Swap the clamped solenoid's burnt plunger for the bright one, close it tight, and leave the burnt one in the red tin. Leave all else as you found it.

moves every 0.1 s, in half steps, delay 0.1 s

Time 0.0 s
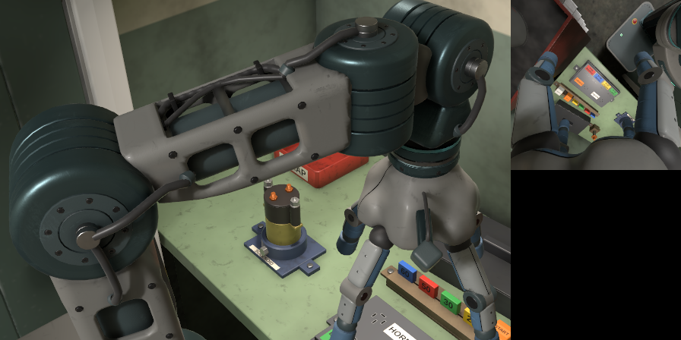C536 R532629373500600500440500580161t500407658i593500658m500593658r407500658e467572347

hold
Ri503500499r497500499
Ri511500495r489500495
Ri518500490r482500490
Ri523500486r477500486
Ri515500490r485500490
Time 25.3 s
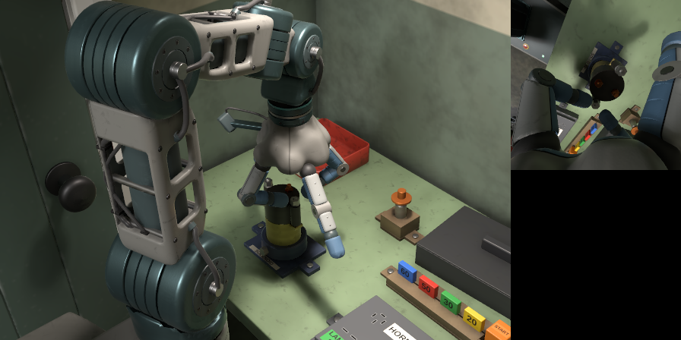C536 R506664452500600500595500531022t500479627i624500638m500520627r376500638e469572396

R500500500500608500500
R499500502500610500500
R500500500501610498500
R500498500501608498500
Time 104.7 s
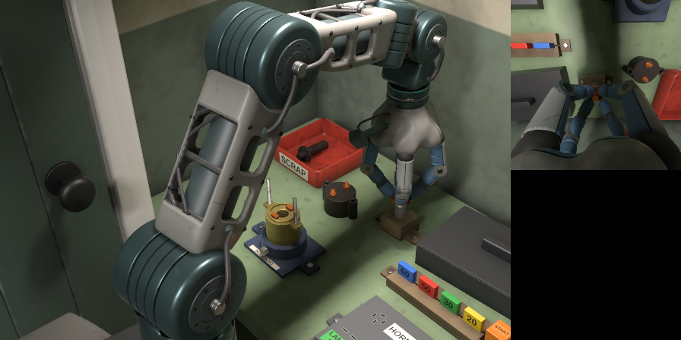C536 R548670467500600500515500599018t500483657i518500658m500520657r482500658e499584418

Rt500505500i495500500m500496500r505500500
Rt500505500i495500500m500496500r505500500
Rt500500499i500500499m500498500r501500499
Rt500504498i494500497m500496498r506500497
Rt500507496i490500494m500492495r511500494
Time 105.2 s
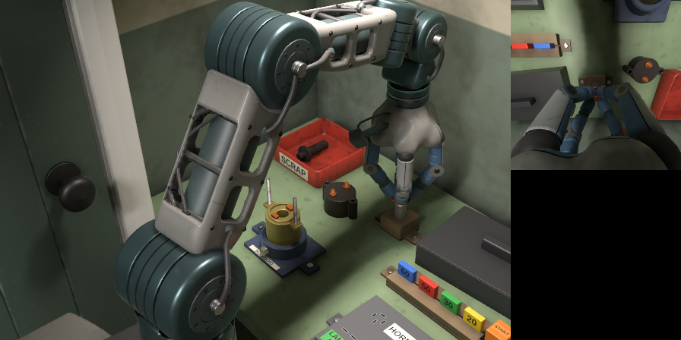C536 R548670467500600500515500599012t500486658i515500658m500517658r485500659e499584418

Rt500510495i486500493m500488494r514500493
R500500500t500508495i489500494m500491495r512500493
Rt500509495i488500494m500490495r514500493
Rm500489495
hold
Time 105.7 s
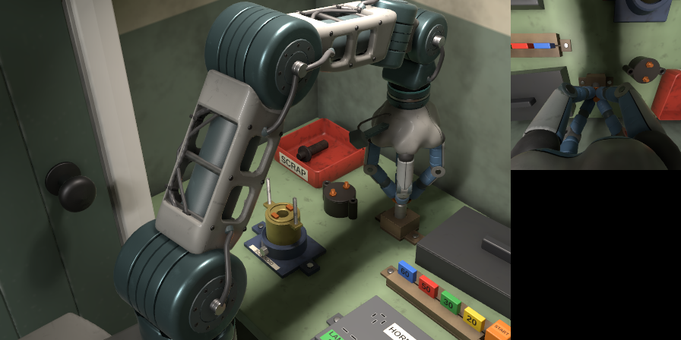C536 R548670466500600500515500599010t500486658i513500657m500516657r485500658e499584418

hold
R500486500
R500470500
R499456502
R496446502
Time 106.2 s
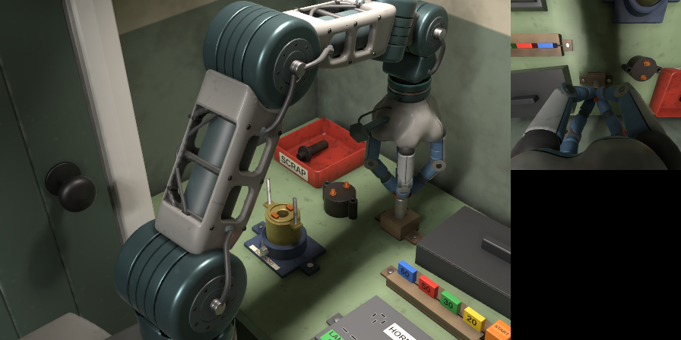C536 R548666466500600500515500599010t500487657i513500657m500516657r485500658e498584417

R483434499
R463430495
R431446491t500507497m500488494
R406470491
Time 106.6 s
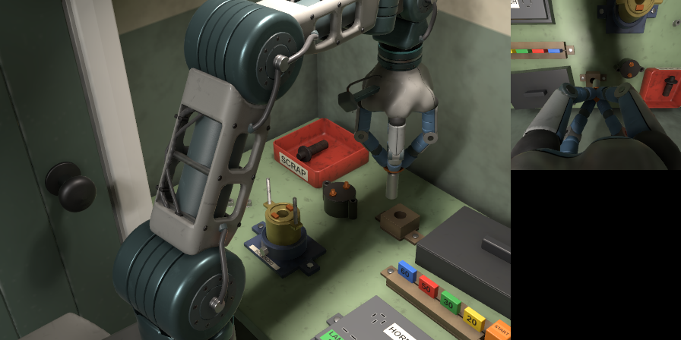C536 R542653466500600500515500599009t500488657i513500657m500516657r486500658e494581415

R393482490
R393484490e441476455
R398488487
R405492482
